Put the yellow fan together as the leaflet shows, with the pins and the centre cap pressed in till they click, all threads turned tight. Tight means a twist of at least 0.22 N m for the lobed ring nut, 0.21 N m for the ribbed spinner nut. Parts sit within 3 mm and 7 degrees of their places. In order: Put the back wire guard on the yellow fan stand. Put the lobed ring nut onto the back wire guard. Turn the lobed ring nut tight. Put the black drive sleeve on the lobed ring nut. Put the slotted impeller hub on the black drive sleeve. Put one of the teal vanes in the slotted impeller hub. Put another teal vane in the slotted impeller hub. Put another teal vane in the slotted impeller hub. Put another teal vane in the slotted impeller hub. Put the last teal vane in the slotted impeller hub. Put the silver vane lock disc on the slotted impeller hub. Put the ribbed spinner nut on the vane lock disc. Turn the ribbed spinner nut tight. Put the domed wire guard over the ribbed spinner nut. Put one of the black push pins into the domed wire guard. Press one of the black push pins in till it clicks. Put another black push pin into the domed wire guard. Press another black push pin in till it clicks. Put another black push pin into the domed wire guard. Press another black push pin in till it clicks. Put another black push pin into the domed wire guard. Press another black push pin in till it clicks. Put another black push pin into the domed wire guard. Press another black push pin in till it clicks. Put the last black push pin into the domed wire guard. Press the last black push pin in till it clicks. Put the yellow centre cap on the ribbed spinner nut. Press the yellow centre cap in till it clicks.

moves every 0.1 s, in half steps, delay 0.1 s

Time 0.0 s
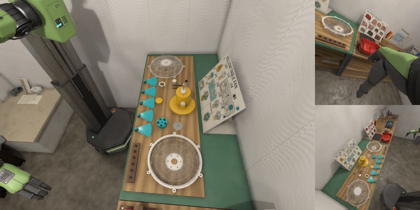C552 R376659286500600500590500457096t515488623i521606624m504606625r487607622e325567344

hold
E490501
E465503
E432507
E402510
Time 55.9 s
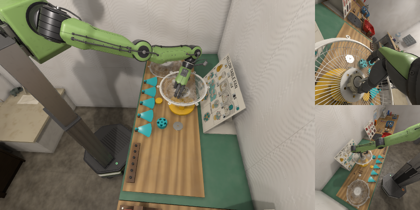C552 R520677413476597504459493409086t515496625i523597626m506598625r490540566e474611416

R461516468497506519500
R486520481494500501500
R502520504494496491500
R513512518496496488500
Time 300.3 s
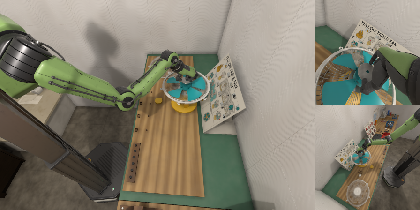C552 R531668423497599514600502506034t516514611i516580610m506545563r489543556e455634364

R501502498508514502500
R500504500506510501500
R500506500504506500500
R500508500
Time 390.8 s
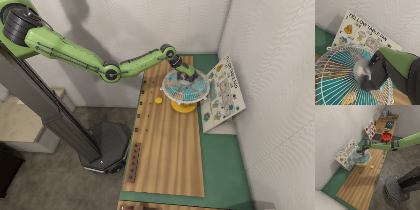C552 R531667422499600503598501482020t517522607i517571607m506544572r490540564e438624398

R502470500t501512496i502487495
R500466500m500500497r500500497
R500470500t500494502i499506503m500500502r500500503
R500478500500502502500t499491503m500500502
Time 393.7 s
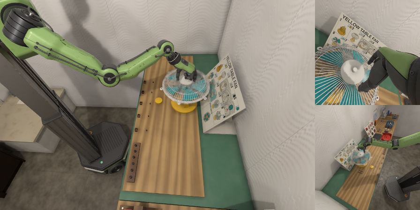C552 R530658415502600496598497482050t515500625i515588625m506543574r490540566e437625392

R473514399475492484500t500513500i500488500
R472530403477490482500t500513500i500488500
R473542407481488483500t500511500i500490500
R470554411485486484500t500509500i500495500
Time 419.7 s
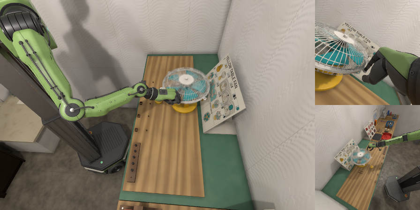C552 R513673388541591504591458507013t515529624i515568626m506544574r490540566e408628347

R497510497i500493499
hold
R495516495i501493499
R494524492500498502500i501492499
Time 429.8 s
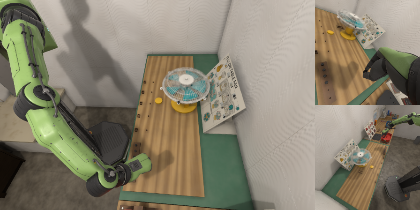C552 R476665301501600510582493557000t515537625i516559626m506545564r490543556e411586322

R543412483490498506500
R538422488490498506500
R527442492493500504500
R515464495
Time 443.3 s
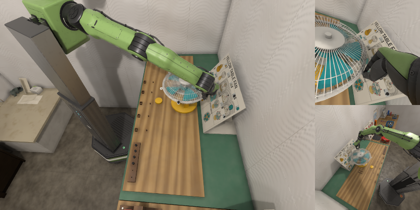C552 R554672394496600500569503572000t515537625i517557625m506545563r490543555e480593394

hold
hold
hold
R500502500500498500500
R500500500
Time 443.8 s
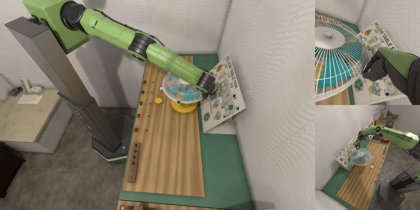C552 R554672394495600500569503572000t515537625i517557625m506545563r490543555e480593394

R501500498500502500500
R501502498500504500500
R502502501t505521492i503479491
R500502503t504518494i502483493
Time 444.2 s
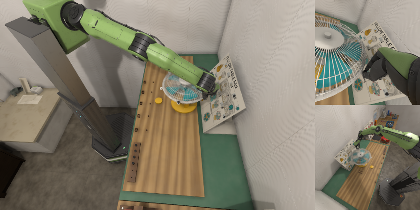C552 R555672394495600500569503572000t516536625i517557625m506545563r490543555e480593394

R499502504499498502500t505522492i503480491
R496502505499496502500t505524491i503477490
R496502502500494500500t505528488i505476488
R496502499t504530487i505473487
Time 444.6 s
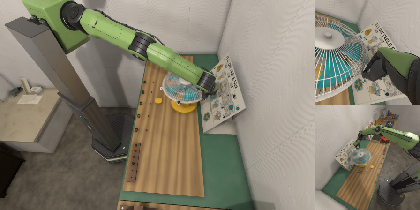C552 R554672394495600500569504572000t517536625i516557625m506545563r490543555e481592394

R497504498
R498504496
R500502497502504501500
R502504497502506501500
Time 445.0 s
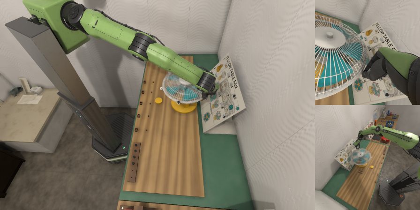C552 R554672394495600500568503574000t517537625i516557625m506545563r490543555e480592394

hold
R502504501500502500500t503528488i505472486
hold
R499506502499498502500
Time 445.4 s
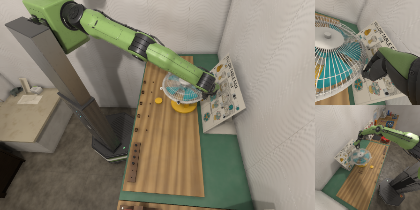C552 R554672394495600500570503572000t517537625i516557625m506545563r490543555e480593394

hold
R499504502
hold
R499504502500498500500
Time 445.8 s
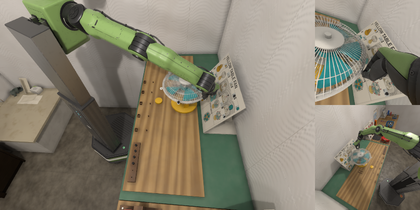C552 R554672394495600500569504572000t517537625i516557625m506545563r490543555e480592394

hold
hold
R500498500502498501500t502528488
R500492500502496501500
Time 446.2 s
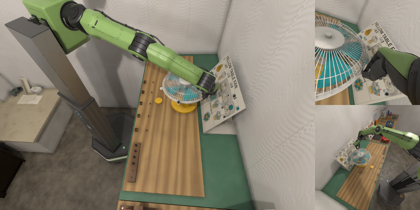C552 R554672394495600500569504572000t517537625i516557625m506545563r490543555e481592394

R502494501500496500500t501525489i505475488
R502494504t501522491i504478490
R502494504500502500500t501525490i505476489
R504496505500504500500t502528488i505473487
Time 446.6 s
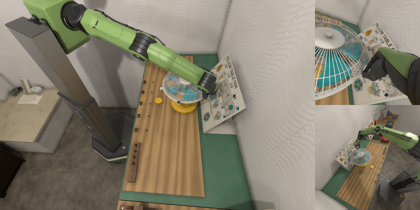C552 R555671394495600500567504574000t517537625i516557625m506545563r490543555e481592394

Rt502529487i505472485
Rt503528488i506472486
R502504501
R502506501
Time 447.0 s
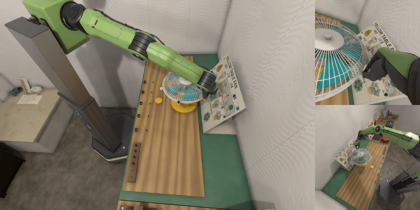C552 R555670394495600500569504573000t516537625i516557625m506545563r490543555e481592394

R499508502500502500500
R499508502
R502508501502504501500
R504510501502506501500
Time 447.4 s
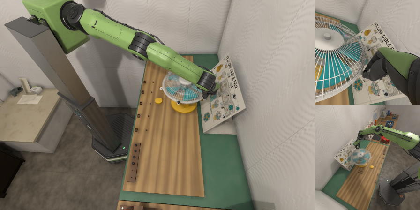C552 R555671394495600500569504572000t516537625i516557625m506545563r490543555e481592394

R503508502
R501506506500498500500
R500506507
R498506506500496500500
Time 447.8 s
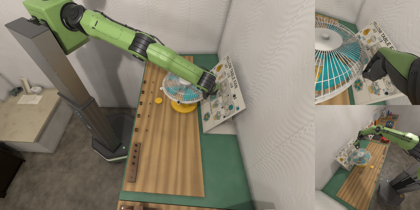C552 R555671394495600500571504570000t516536625i516557625m506545563r490543555e481593394

R496506505500496500500
R496506502500496500500
R497506500
R498506499
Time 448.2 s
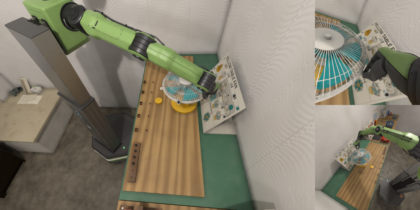C552 R555671394495600500569504573000t516536625i516557625m506545563r490543555e481593394

R500506497501504498500
R502506497501506498500
R503506500500504500500
R503506502
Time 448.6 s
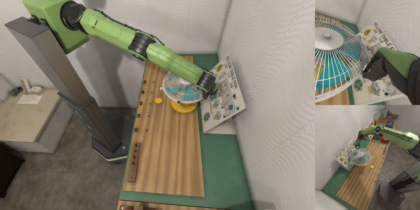C552 R555671394495600500570503571000t516536625i516557625m506545563r490543555e481592394

R502508504
R499508504
R498508503
R498508503500498500500
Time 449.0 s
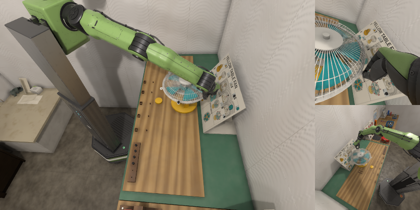C552 R555671394495600500571503571000t516536625i516557625m506545563r490543555e481593394

hold
R500506503
hold
R502506501
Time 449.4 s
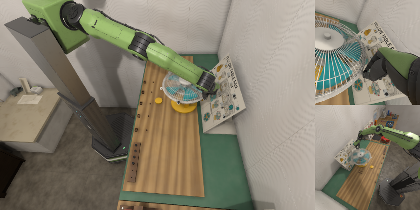C552 R555671394495600500570503571000t516536625i516557625m506545563r490543555e481592394

hold
hold
hold
R502508501502502501500
R502510501502504501500
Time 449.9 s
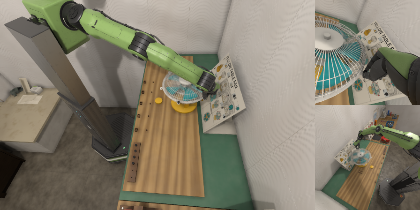C552 R555671394495600500570503571000t516536625i516557625m506545563r490543555e481592394

R502512501500506500500
R502512504
R501510506500500500500
R498510503
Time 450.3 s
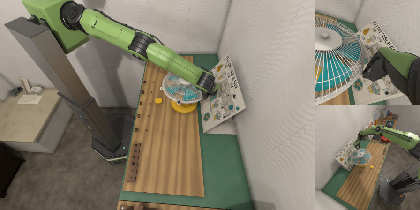C552 R555672394495600500572503569000t515536625i516557625m506545563r490543555e481592394

R498510503502496501500
hold
R497510500500498500500
hold
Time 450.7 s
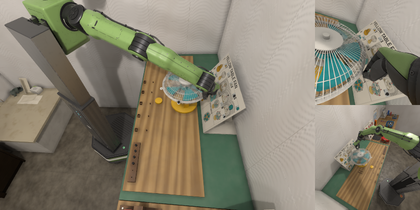C552 R555672394495600500571503571000t515536625i516557625m506545563r490543555e481593394

R498510499
R498508499502502501500
R501508498
R501510498502502501500
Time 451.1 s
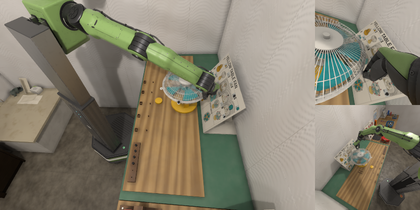C552 R555672394496600500571503571000t515536625i516557625m506545563r490543555e481592394

R502510501500502500500
R499510502
R496512502
hold
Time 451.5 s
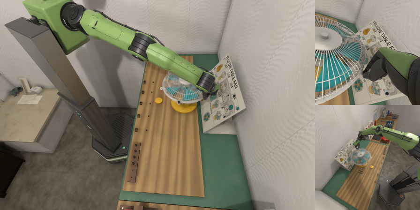C552 R555672394495600500572503570000t515536625i516557625m506545563r490543555e481593394

hold
R499508502502498501500
R500504500
R500504500499498502500
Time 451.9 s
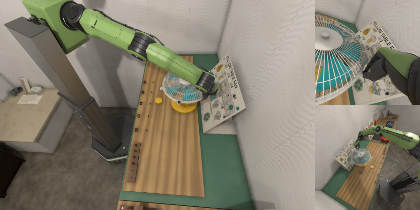C552 R555672394496600500572503570000t515536625i516557625m506545563r490543555e480592394

hold
R499504502
hold
Rt504522492i504479491
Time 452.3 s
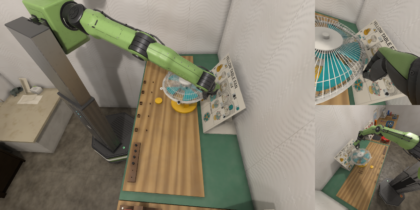C552 R555672394495600500571504570000t515536625i516557625m506545563r490543555e481592394

Rt501508498i501493498
Rt500499500i500501500
Rt500498500i500502500
R500504500t500497500i500503500
Rt500497500i499504500
Rt500494499i499507500m500498503r500498505
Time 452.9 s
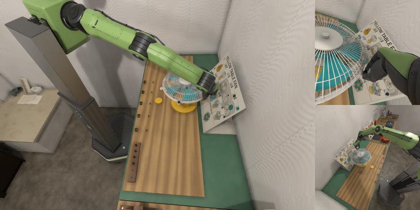C552 R555672394495600500571504570005t515533625i516560625m506545563r490543555e481592394

Rt500495499i499504500m500499503r500499506
Rt501497499m500499508r500500507
Rm500500506r500499506
R500498500500498500500t500501500m500500504
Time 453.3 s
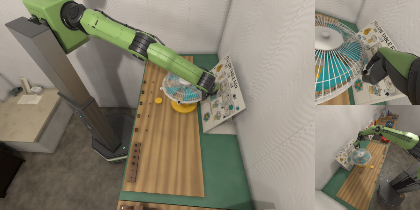C552 R555672394495600500571504570011t515528624i515565625m507543568r490542562e481592394

R500490500500494500500m500500502r500498503
R500482500503490500500m500500502
R497482498509490494500r500500501
R493488492515490489500m500500502
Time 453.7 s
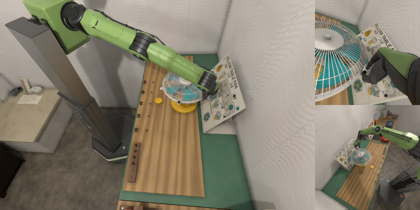C552 R555670394496600501567502574010t515529624i515565625m507543571r490540566e481592394

R489492487521492485500m500500502
R486496485524494481500
R485498487525494479500
R485500489524494478500
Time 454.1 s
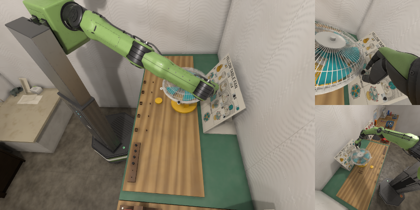C552 R554668392507598517562482576010t515529624i515565625m507543573r490540566e477599391

R488500489521494478500
R492500491517496480500
R492502494512498484500
R494504498507498490500
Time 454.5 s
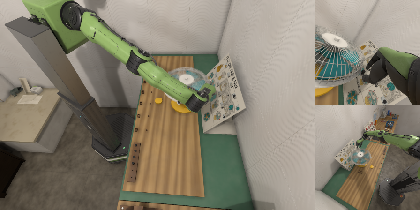C552 R552668391521593531555463575010t515529624i515565625m507543573r490540566e474608390

hold
R500500500501500498500
hold
hold
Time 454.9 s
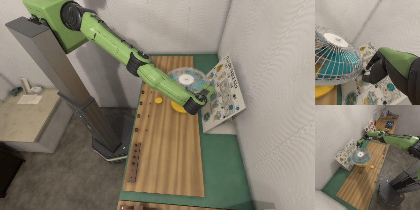C552 R552669391524591533554459574010t515529624i515565625m507543573r490540566e474610391

R497504500
R496510502499500502500
R497512500
R499510502500502500500
